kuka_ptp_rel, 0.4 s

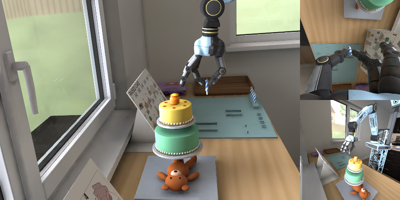R joints -26 30 2 100 -2 44 7, 677 313 1064, 8 3 -100, 93 36 9, 7, tips 0 -17 175, 30 95 177, 0 14 178, -30 94 176. Torso joints 557. Camera 235 1447 1398, 51 -81 -31, -86 -51 -9

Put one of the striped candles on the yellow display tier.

PTP_REL {A1 -5.50, A2 3.64, A3 0.24, A4 -10.96, A5 -0.78, A6 7.39, A7 5.93}
GRIP(0.0)
